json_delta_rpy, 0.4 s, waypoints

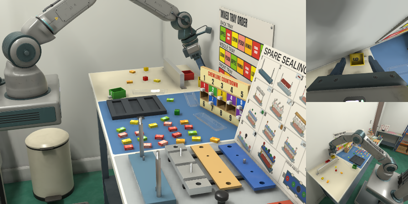R 769 92 72, 39 -13 -91, -30 -95 0, 71. Base. Camera 206 -1472 558, 20 91 -36, 97 -22 -3

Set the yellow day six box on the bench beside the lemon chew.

{"arm": {"position": {"x": -2.7, "y": 2.2, "z": -34.7}, "grip": 0.59}}
